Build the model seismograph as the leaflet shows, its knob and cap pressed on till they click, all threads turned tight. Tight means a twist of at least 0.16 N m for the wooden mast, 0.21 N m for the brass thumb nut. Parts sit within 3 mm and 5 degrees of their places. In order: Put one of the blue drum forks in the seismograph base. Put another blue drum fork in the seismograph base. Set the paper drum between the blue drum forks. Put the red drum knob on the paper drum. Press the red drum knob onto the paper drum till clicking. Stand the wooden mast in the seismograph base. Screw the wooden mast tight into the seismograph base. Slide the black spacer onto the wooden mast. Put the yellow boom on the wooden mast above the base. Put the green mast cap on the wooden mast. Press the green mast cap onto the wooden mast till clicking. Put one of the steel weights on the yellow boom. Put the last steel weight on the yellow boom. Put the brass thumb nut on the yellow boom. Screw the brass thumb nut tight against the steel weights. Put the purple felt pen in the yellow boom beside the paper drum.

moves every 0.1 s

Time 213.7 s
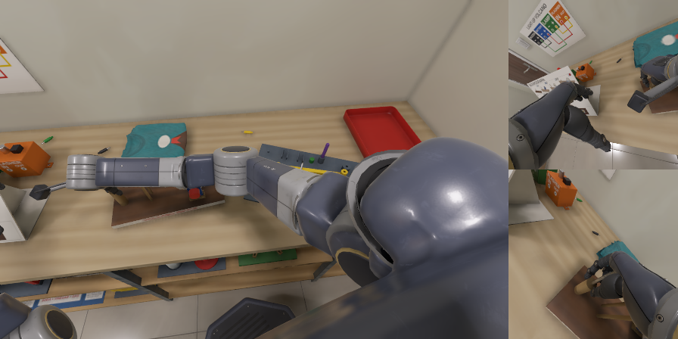C553 R395642338494600497450500587002t501534625i528558626m507544570r490541563l479540556e491592319 L368601303500600500557500418096t515512623i521394624m504394625r487393622l472396602e412610246

Ri496495498
Rt510506499i496494498
Rt510506499i495494498
Rt510506498i495494497
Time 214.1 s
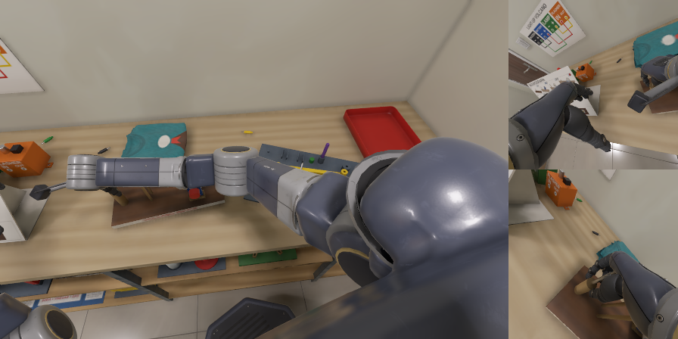C553 R395642338494600497450500587005t504532625i525561626m507544570r490541563l479540556e491592319 L368601303500600500557500418096t515512623i521394624m504394625r487393622l472396602e412610246

Rt510507498i495494497
Rt510508498
hold
Rt501498500i500503500
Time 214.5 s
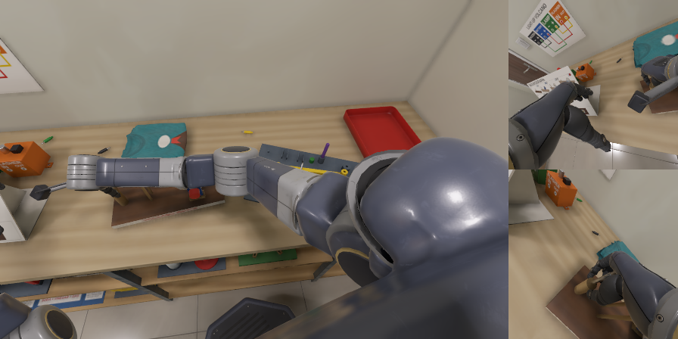C553 R395642338494600497450500587009t508529625i522563626m507544570r490541563l479540556e491592319 L368601303500600500557500418096t515512623i521394624m504394625r487393622l472396602e413610246

Rt499496500i501505500
Rt497497500i502504500
R501499500t495499500i504501500
Rt493503500i507497500
